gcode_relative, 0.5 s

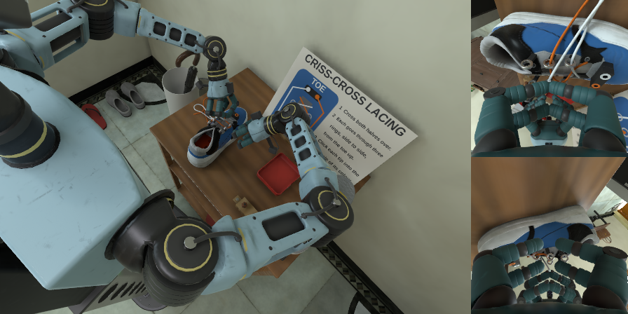R 456 -66 98, -31 60 -74, -93 -2 37, 14, tips 19 -15 109, 19 15 109, -19 15 109, -19 -15 109. L 466 -3 123, -31 -51 -80, 93 2 -37, 0, tips 19 5 109, 19 -6 109, -19 -5 108, -19 5 108. Base. Camera 87 -280 820, 38 21 -90, 63 -77 9

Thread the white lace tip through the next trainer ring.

T1 G91 G1 X0.1 Y0.6 Z0.2
T2 G91 G1 X-0.4 Y0.0 Z0.1
T2 M100 (thumb) 0.0 4.4 4.5
T2 M100 (index) 0.0 -7.5 7.5
T2 M100 (middle) 0.0 -7.0 7.4
T2 M100 (ring) 0.0 7.0 7.4
